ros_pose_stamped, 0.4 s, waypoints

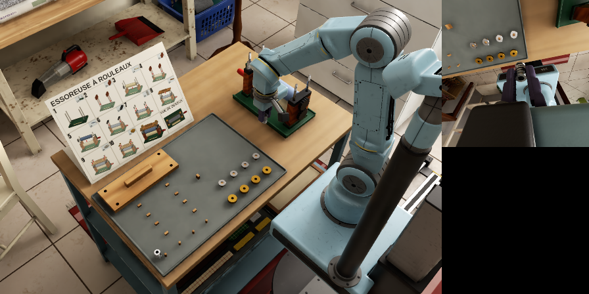R 380 53 208, 0 1 -100, -3 -100 -1, 16. Base. Camera -168 756 1168, 45 -43 -78, -69 -72 0
pose: {position: {x: 0.3803, y: 0.0529, z: 0.2085}, orientation: {x: -1.000, y: 0.014, z: 0.000, w: 0.003}}
gripper: {position: 0.0162}
base: {forward: 0.0000, left: 0.0000, turn_left: 0.000}

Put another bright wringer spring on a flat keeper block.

pose: {position: {x: 0.4056, y: -0.0983, z: 0.2599}, orientation: {x: -1.000, y: 0.015, z: 0.001, w: 0.002}}
gripper: {position: 0.0000}
